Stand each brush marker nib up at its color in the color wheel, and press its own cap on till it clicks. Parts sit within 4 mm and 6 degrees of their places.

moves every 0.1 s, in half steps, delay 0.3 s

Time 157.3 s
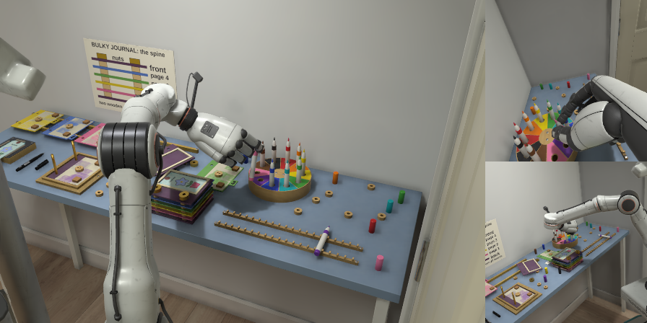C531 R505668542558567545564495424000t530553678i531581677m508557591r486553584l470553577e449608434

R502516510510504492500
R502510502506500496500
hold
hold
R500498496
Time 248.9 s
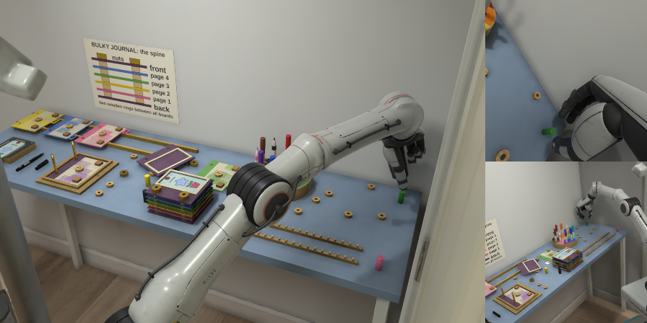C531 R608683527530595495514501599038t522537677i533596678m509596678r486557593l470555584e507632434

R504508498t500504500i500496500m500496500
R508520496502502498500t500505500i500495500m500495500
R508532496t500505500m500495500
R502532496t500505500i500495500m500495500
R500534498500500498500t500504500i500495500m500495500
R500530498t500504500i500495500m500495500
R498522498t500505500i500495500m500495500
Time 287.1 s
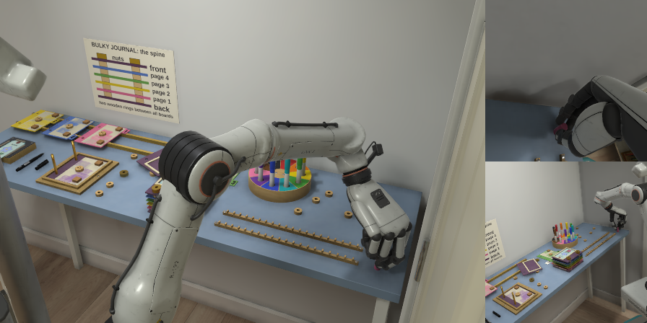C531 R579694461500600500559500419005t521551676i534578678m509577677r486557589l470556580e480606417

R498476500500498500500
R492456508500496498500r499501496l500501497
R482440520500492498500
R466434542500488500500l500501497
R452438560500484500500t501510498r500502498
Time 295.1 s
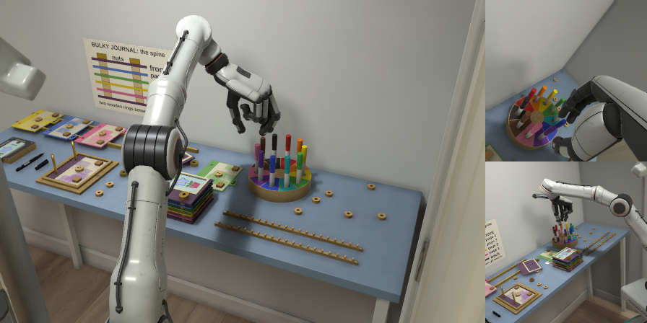C531 R504651541504600501599496485039t521536677i533596678m509596678r486557594l470555585e456612440

R494498484
hold
hold
hold
R500498496
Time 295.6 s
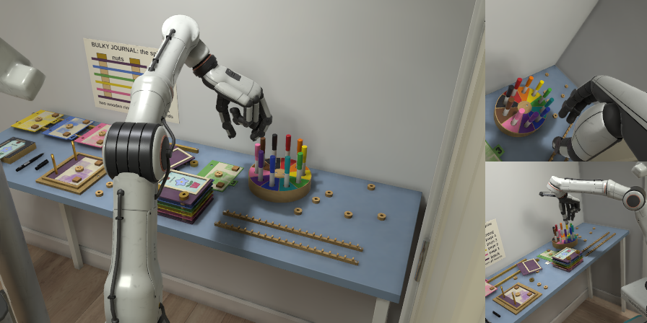C531 R499648529504600501599496485039t521536677i533596678m509596678r486557594l470555585e454605427

hold
hold
hold
hold
hold
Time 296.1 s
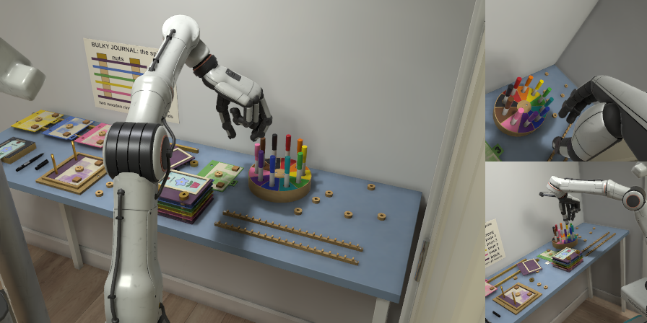C531 R499648529504600500599496485039t521536677i533596678m509596678r486557594l470555585e454605427

hold
hold
hold
hold
hold
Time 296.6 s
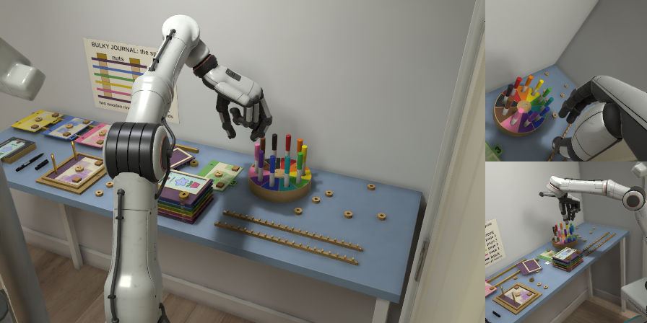C531 R499648529504600500599496485039t521536677i533596678m509596678r486557594l470555585e454605427

done
